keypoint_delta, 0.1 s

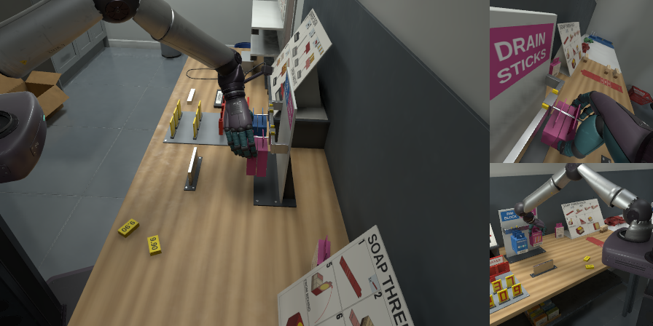R 41 530 730, 31 95 0, -2 0 -100, 64, tips 15 9 125, 21 87 125, 4 87 125, -12 81 122, -28 83 109. Camera 702, 2 63 77, 100 -4 0

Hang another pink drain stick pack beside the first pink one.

R500501500501500485501499515t501511500i500493500m500496500r500500500
